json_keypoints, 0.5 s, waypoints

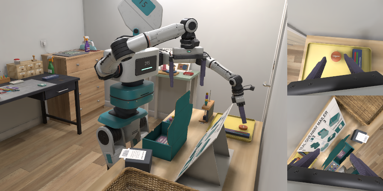R 480 -133 391, 4 3 -100, -76 -65 -5, 128. L 625 405 71, 28 14 -95, 40 -91 -1, 75. Base. Camera 973 -1104 691, -58 75 -32, 79 61 2
{"right": {"points": [475.1, -136.6, 510.9, 535.8, -84.4, 394.9, 424.1, -181.2, 387.2]}, "left": {"points": [591.6, 389.0, 185.3, 644.3, 361.8, 70.7, 605.9, 448.7, 71.8]}, "base": [0.0, 0.0, 0.000]}

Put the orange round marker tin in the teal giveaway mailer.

{"right": {"points": [475.0, -136.6, 510.5, 535.7, -84.4, 394.4, 424.0, -181.2, 386.8]}, "left": {"points": [596.6, 389.0, 135.5, 652.0, 361.9, 22.1, 612.0, 448.1, 21.8]}, "base": [0.1, 0.0, 0.000]}
